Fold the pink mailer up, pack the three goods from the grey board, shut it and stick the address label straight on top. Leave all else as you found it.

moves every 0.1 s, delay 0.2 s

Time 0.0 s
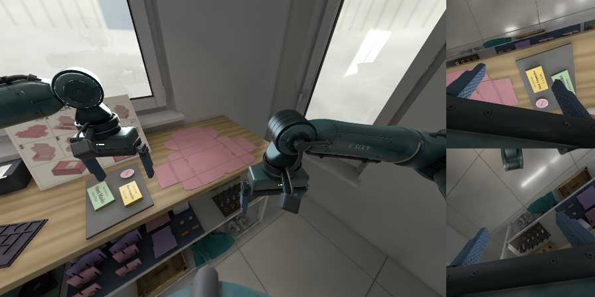C536 R528586304500600501400500491110e602542301 L439572317500600500400500492110e380528271

hold
B500499501
B502496504
B503492508
B505487512
B506483517
B508479520
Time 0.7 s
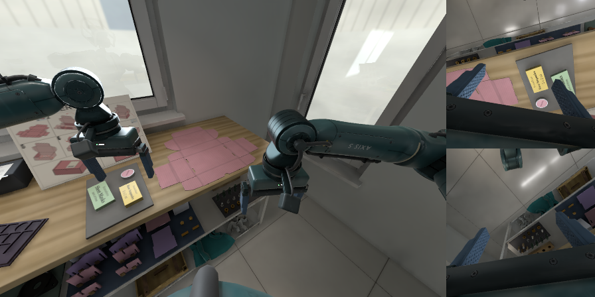C536 R528586304500600501400500491110e602542302 L439572317500600500400500492110e381528271

B510476524
B511473527
B512470530
B513467532
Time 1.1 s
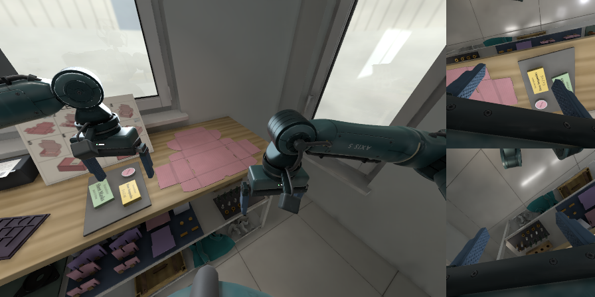C536 R528586304500600501400500491110e602542303 L439572317500600500400500492110e381528271

B515465534
B515463536
B516462537
B516462538
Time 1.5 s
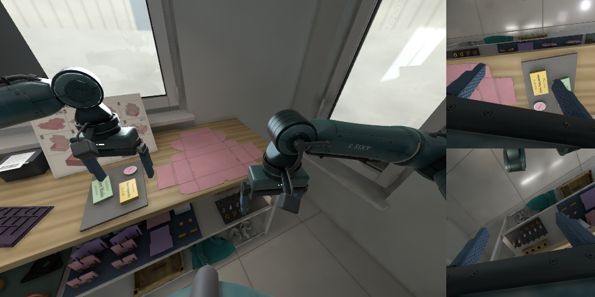C536 R528586304500600501400500491110e603542303 L439572317500600500400500492110e381528271

B516462538
B516461539
B515462538
B515463536
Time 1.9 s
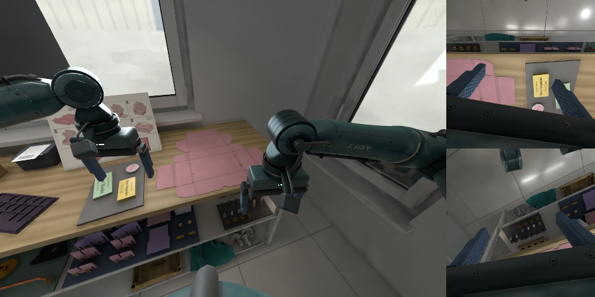C536 R528586304500600501400500491110e603542303 L439572317500600500400500492110e381528271

B515464535
B514466533
B513469531
B511472528
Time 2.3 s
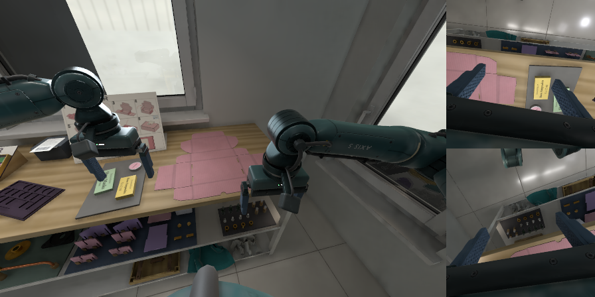C536 R528586304500600501400500491110e602542301 L439572317500600500400500492110e380528271

B510475525
B508479521
B507482518
B505486514
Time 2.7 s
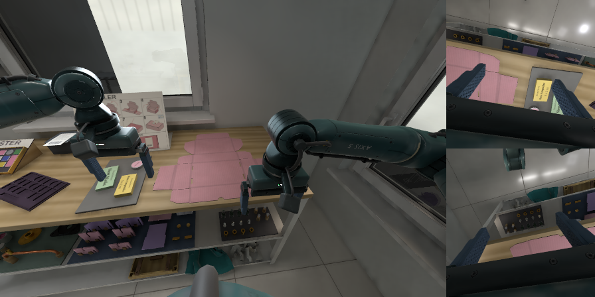C536 R528586304500600501400500491110e602542302 L439572317500600500400500492110e380528271

B504490510
B502494506
hold
hold
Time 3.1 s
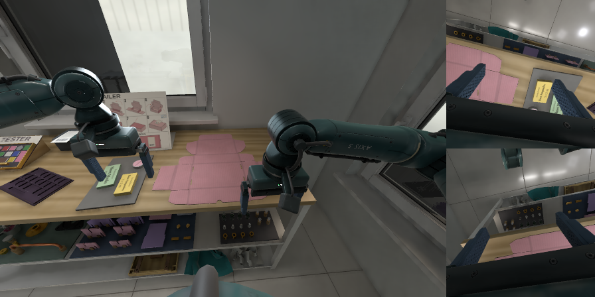C536 R528586304500600501400500491110e602542301 L439572317500600500400500492110e380528271

hold
hold
hold
hold
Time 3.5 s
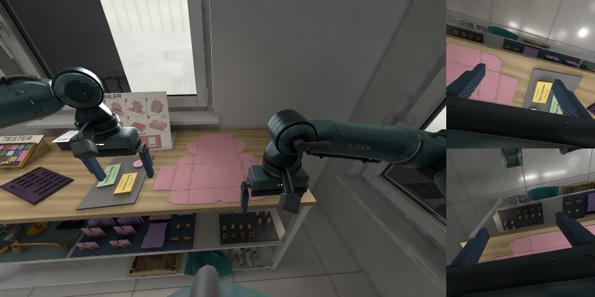C536 R528586304500600501400500491110e602542301 L439572317500600500400500492110e380528271

L500500502501501500500
L501501507503502499500
L503502512505503499500
L504502518507504498500
L505502524510506498500
L505502530513507498500e502501503
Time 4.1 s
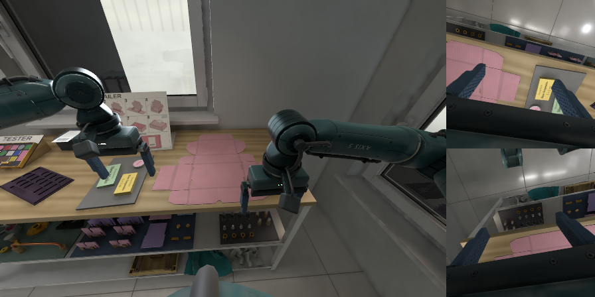C536 R528586304500600501400500491110e602542301 L440572321501600505400501495110e380529272

L506501535515509499500e502500503
L507499539517511499500e503500504
L508497544520514500500e503500504
L508494548523516502500
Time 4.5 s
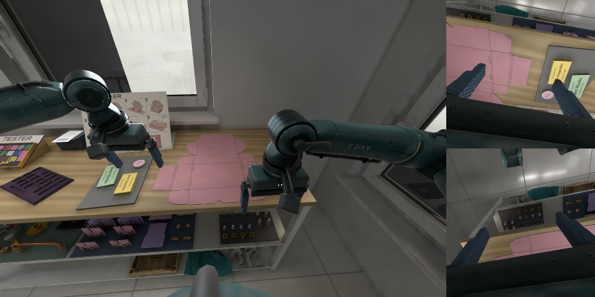C536 R528586304500600501400500491110e602542301 L442572334506597523400504508110e381529274

L508490551525518504500
L509486552527520506500e504504506
L511482552530522509500e504504506
L513477550532523512500e505504507
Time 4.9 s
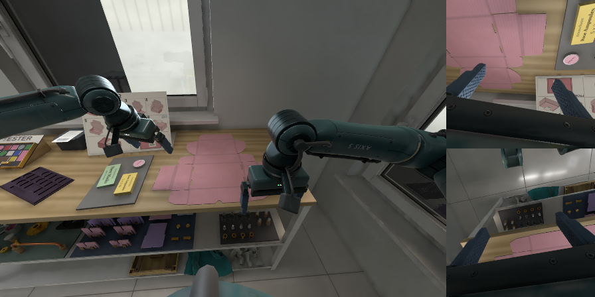C536 R528586304500600501400500491110e602542301 L446569357513582555407491535110e383530277

L516475547533525515500e505505507
L519473542534527519500e506506508
L523471535536528523500e506507508
L528471527537529526500e506505507
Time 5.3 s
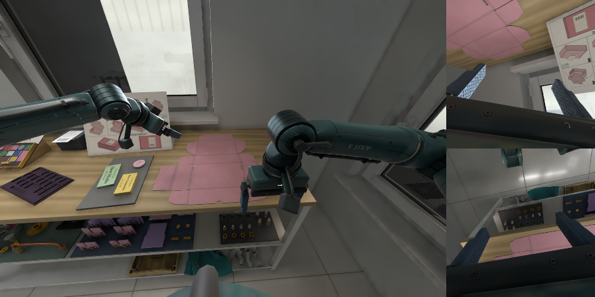C536 R528586304500600501400500491110e602542301 L452560375522558579425459552110e386532280

L533472518539531530500
L537475508540532533500
L542482498541532537500
L543492489541532538500
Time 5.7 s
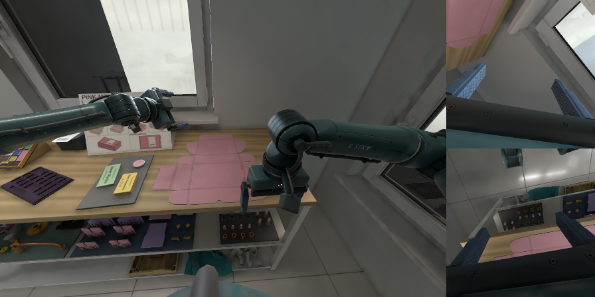C536 R528585304500600501400500491110e602542301 L464548385544524587473411538110e389533283

L544504479541534540500
L540517472540534540500
L535527468539534540500
L528533469537533539500
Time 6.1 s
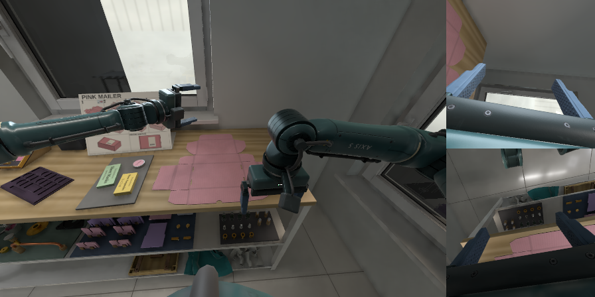C536 R528585304500600501400500491110e602542301 L482546379574509567532408478110e392535286

L520533472535531538500e509499507
L513535475534529537500e509499507
L505539479532528536500e509500507
L497541484529528535500e510498507
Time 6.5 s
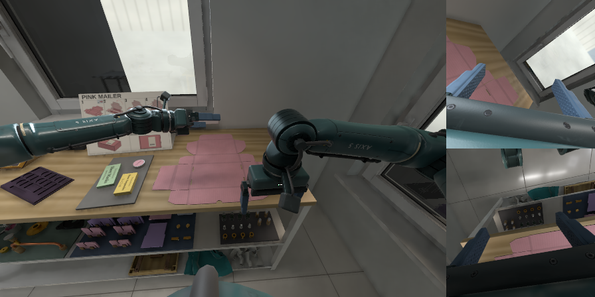C536 R528585304500600501400500491110e602542301 L493562365589532534543470415110e396536289

L489542488526528536500e511498508
L482541492524527536500e510496506
L476538497521526534500e510497506
L471534501519525534500e510497506
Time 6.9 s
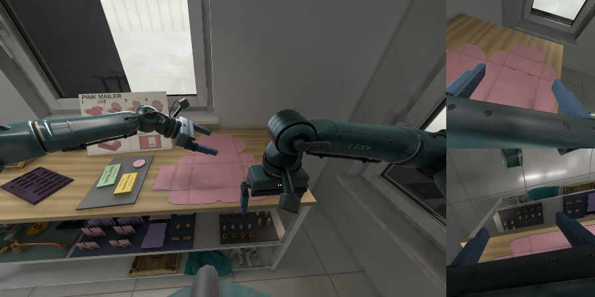C536 R528586304500600501400500491110e602542301 L489580359574564519506522403110e400535292

L467529504516523533500e509497505
L464525506514522532500e508500505
L463519509512520530500e508500505
L464513510510517528500e508499505
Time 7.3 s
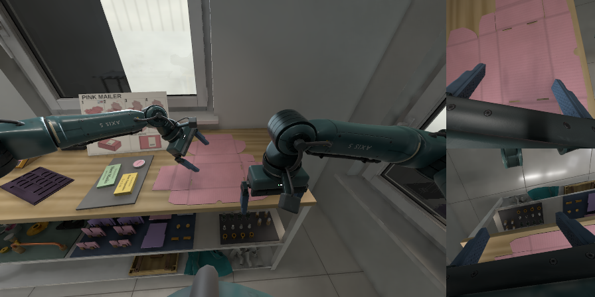C536 R528586304500600501400500491110e602542301 L475592361544588517458537417110e403535294

L465509510508515527500e508497504
L467504511507513525500e508496504
L470501510505511522500e506498503
L473498509504509520500e505501503
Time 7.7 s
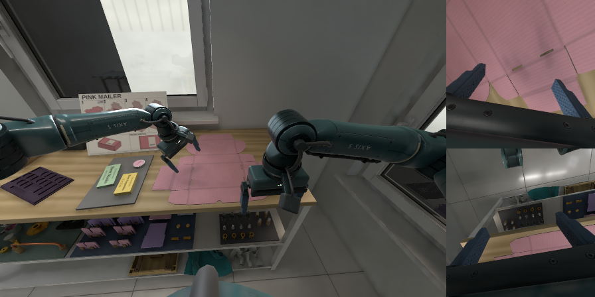C536 R528585304500600501400500491110e602542301 L462596365515596522431526433110e406534296

L477498508503508517500e505500503
L481497507502506514500e504500502
L484496506502505512500
L488497504502504509500
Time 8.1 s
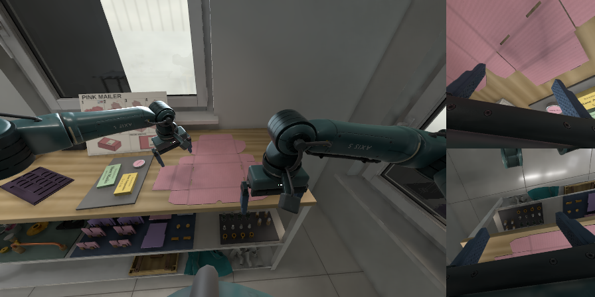C536 R528586304500600501400500491110e602542301 L451596369490596527417507445110e408534297

L492497503501502506500
hold
L499500501500500501500
hold
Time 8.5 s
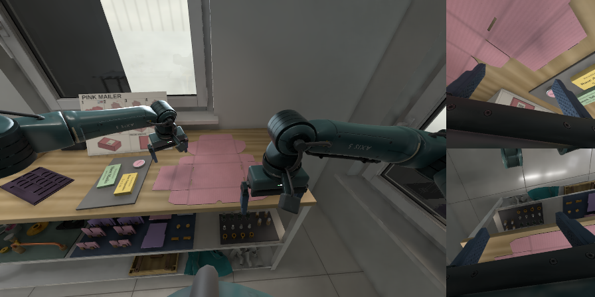C536 R528586304500600501400500491110e602542301 L447595370482594529415500448110e409533297

hold
R508500523497515502460
R516501546494529505460
R521501557493536506460 L501500500
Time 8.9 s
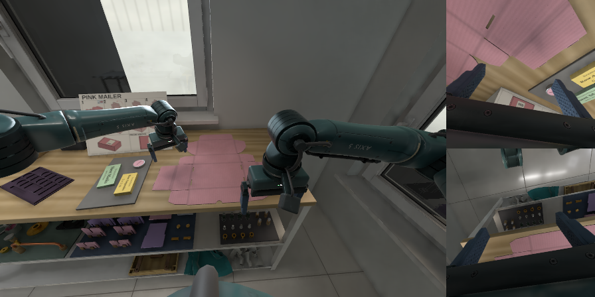C536 R528586305500600500400500492110e603542300 L447595371482594529415500448110e409533297

R521501557494537506460
R520501557494537505460
R520502557494537506460
R516504557494537506460
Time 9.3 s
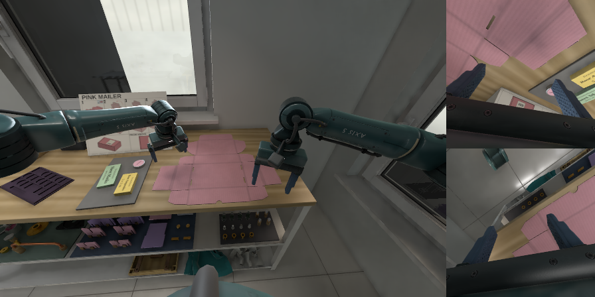C536 R537586331488599492413494549070e607545297 L447595371482594529415500448110e409533297

R512508557494536505460
R506512558493536505460e481502514
R501514557494536506460
R498515557495537506466
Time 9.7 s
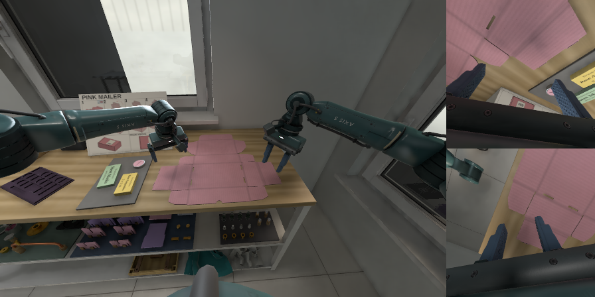C536 R542588352477597491445494583038e602547301 L447595370482594529415500448110e409533297

R497517553495535505500
R498511534497522503500
R499504514499509501500
hold
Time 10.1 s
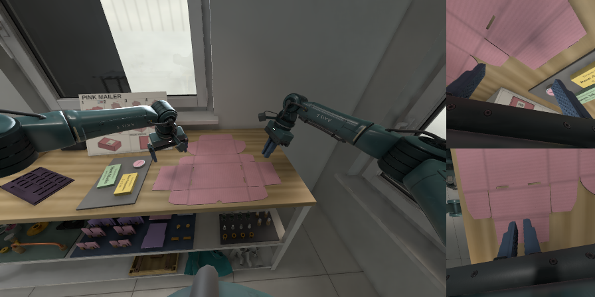C536 R542595374466594497491500600002e591549307 L447595370482594529415500448110e409533297

hold
hold
hold
hold
Re498510500
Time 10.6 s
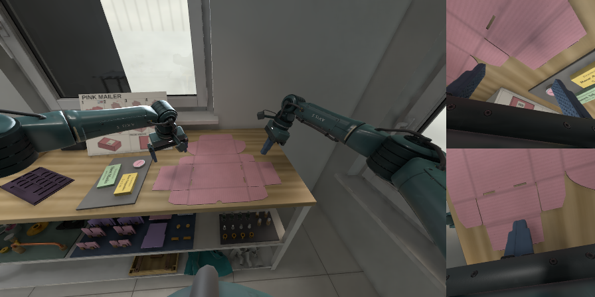C536 R542595375466594498495500600000e590549307 L447595371482594529415500448110e409533297

Re496517500
R499501500e494520500
Re494517500
Re493516500
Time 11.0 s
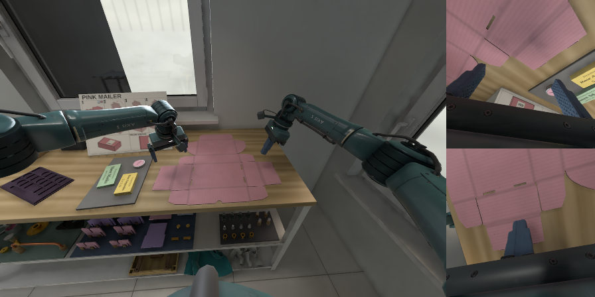C536 R542595375466594498494500600000e589554307 L447595370482594529415500448110e409533297

Re492516500
Re491516500
Re491515500
R500500500
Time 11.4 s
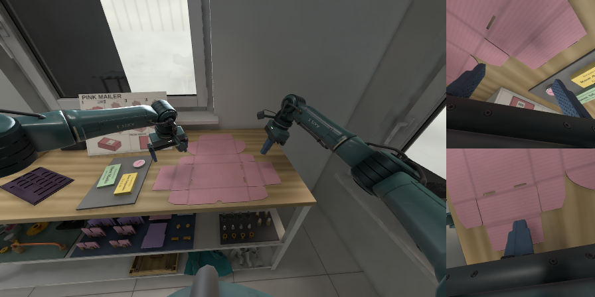C536 R542595375466594498495500600000e586561308 L447595371482594529415500448110e409533297

hold
hold
hold
R500529501500499500500 L499529499500500500470
R501555502 L498555499500499500500
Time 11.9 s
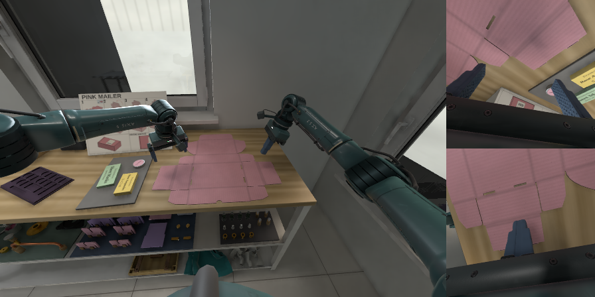C536 R542594375466594498495500600000e584563308 L447594371482594529415500448110e409533297

R501560502 L498559499
R500540501 L499540500
R500521499 L500521499
hold
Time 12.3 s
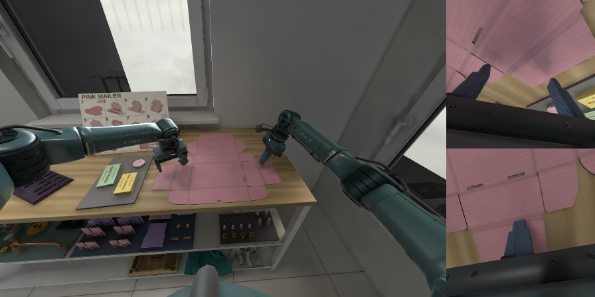C536 R542614376466594497494500600000e583570306 L447615370482594529415500447081e410543298

hold
R500508492 L500506493
R501507483e513514488 L500506484
R501507472 L500506473
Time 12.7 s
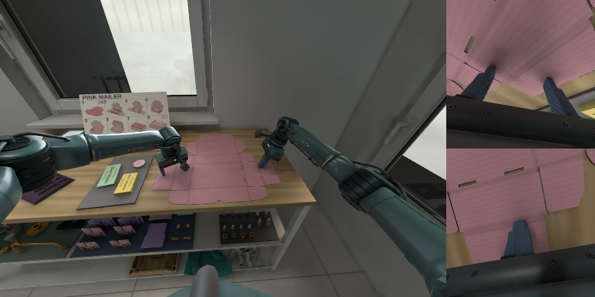C536 R542615377465594499494499600000e584571306 L447615371482594530415500447080e410543299

R501507465 L501506466
R501507460 L501506461
R501507457 L501507459
R501506458 L501506460
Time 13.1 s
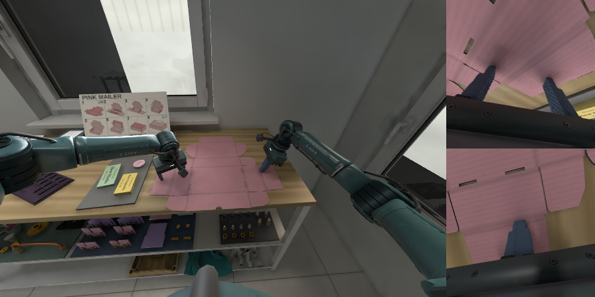C536 R542615364466594500494498600000e594577297 L447615358481593530415500448080e403541295

R501506460 L501507462
R500506464 L501507465
R500506469 L501506470
R500506477 L500507478
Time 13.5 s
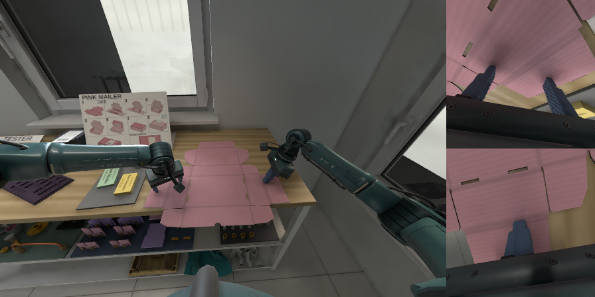C536 R543615349466594500494498600000e603579288 L447615343481593531415500448080e396540290

R500506485 L500506485
R500506491 L500507491
hold
R499506496
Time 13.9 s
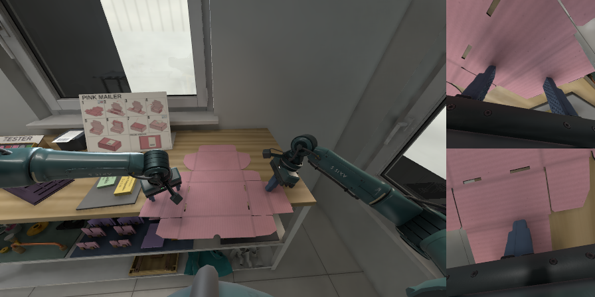C536 R543615343466594499494498600000e606579285 L447615338481593530415500448080e394540289

hold
R499504497 L500505496
R499496497 L500497496
R501486501499501502500 L503488495500502499500
R507473519504508513500 L522486485510511503500
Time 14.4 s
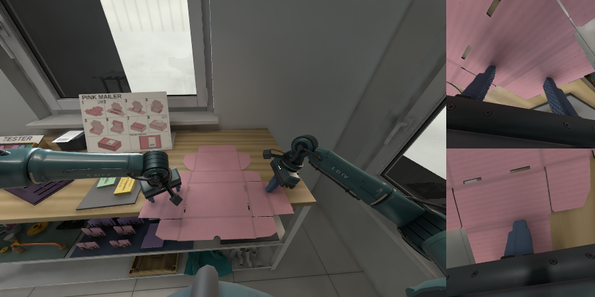C536 R543615342466594498494500600000e606579285 L447615337481594529415500448080e394539288

R513467537508516525500 L544491471521520506500
R515470548510520532500 L557496462526525508500
R512476552510521533500e500515487 L557498462526526508500
R505487557510521533500 L551505466522523506500
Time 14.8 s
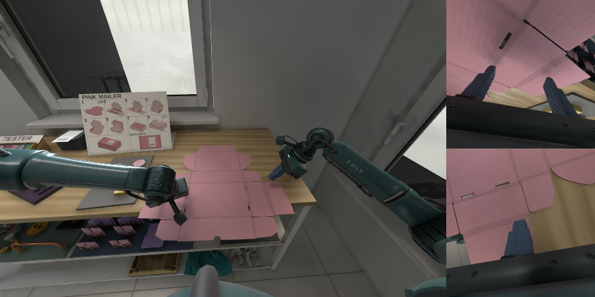C536 R547601358437575519518491598000e610579281 L465611324487579559403503475080e400539293

R500498561511521534500 L543512471517518505500
R497505562511521533500 L527519481510510503500
R496508560510520531500 L514522490
R490510547507511523500 L505516497
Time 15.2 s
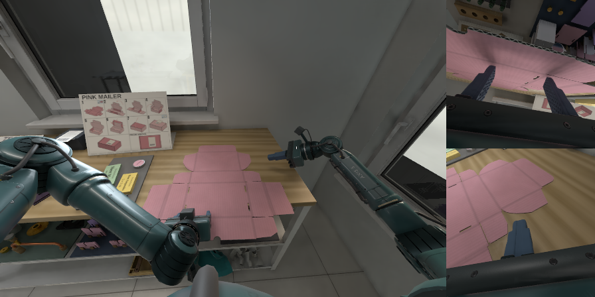C536 R548600383420534549550494587000e601590281 L480616314498564577400500497080e419548302

R483512535505501515500 L501507500
R479511528504496511500
R473509521503497507500
R466505513501499503500
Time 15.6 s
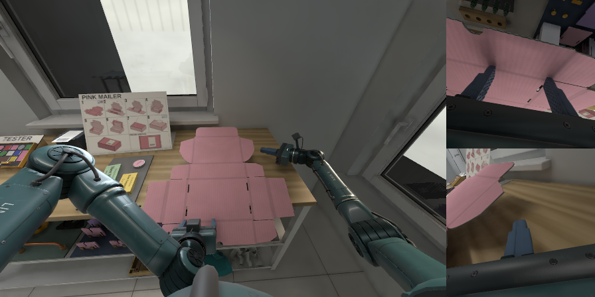C536 R541605397415512552552500585000e583591293 L481619313497564577400500497080e422551302

R462503507
R462501504
R471500501 L500496500
R486500500500500500500 L500488501
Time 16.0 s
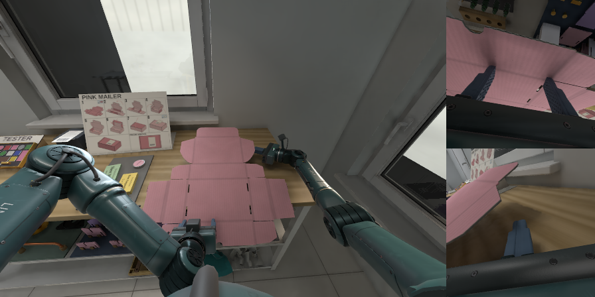C536 R528605400415510552552500586000e574590297 L481619313497564576400500497080e422551302

L504481506500500500530
L510479514
L517483527
L524492542
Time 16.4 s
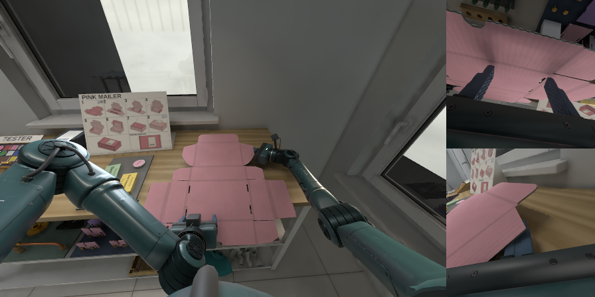C536 R524605400415510552552500586000e572591297 L482612316497564576400500497092e421546302

L524500545
L517507533
L510511519
L504515507
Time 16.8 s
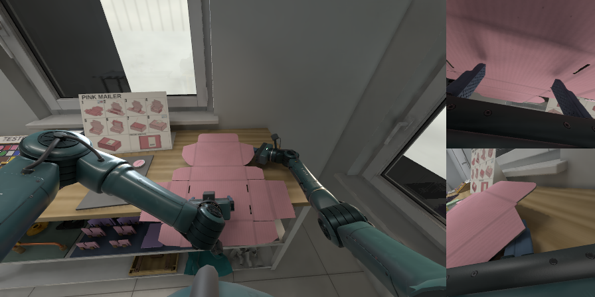C536 R524605400415510552552500586000e572591297 L491611332497565576400500496110e426544304

L501513502
hold
hold
L499507498
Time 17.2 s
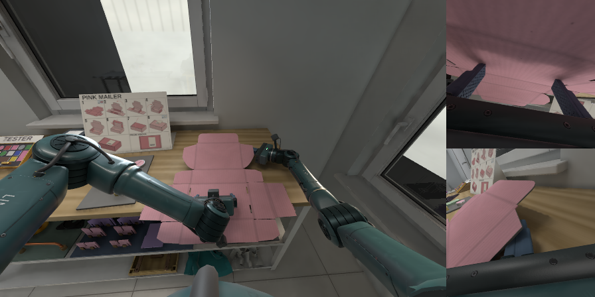C536 R524606400415510552552500586000e572591297 L493614334497563577400500497110e427546304

hold
R497492496501498501500
R492477488502495503500
R489465476502490505500
R489461464502485505500
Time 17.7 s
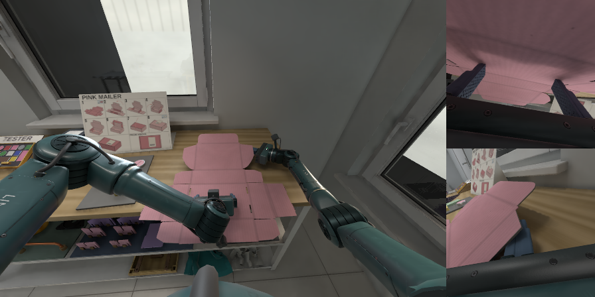C536 R523603399414509550550500586000e574592296 L493614334497563577400500497110e428546304

R492466453501480504500e514506490
R496472443501475502500
R498483437500472499500
R500496434499471495500
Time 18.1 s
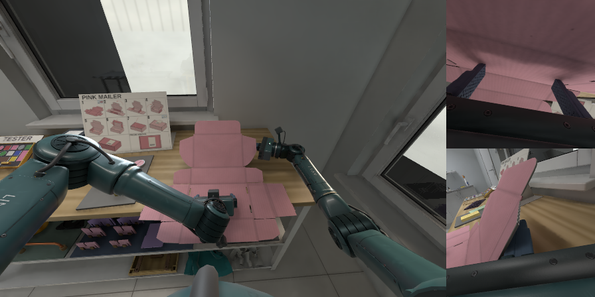C536 R520587379403502524524500597000e580594292 L493614334497563577400500497110e428546304

R501503436499477491500
R501504442500488488500
R500506448501496486500
R500512452501499485500
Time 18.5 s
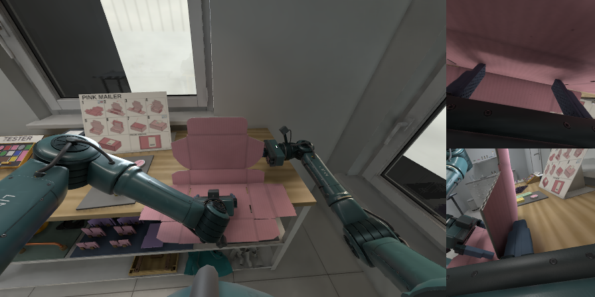C536 R520586356401511494494500600000e590595285 L493614334497563577400500497110e428546304

R501514460501499488500
R501514471501500491500e515502480
R500510483500500494500
R500505493
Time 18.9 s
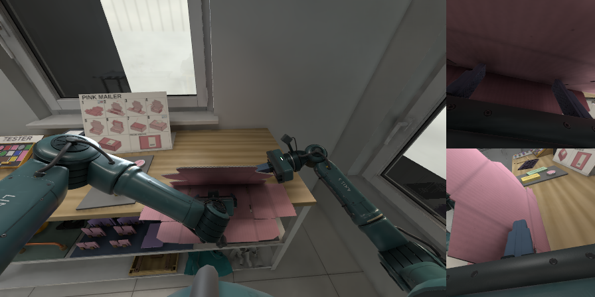C536 R520591337405531494493500600000e601596273 L493614334497563577400500497110e428546304

R500497509499499503500
R500486530499498510500
R500482549499499515500 L500507499494500499500
R499488557499499517500 L499508500487500499500
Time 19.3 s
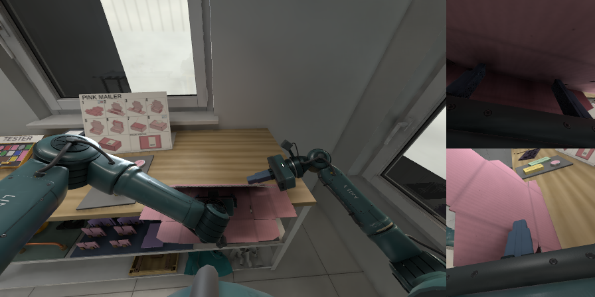C536 R520590340404528493493500600000e598597276 L493614334497563577400500497110e427546304

R498494565499506517500 L498508500481500499500
R498497574500520515500 L498508500478500499500
R504502578501530510500 L498506501475500499500
R514511571501530503500 L497501505470500499500
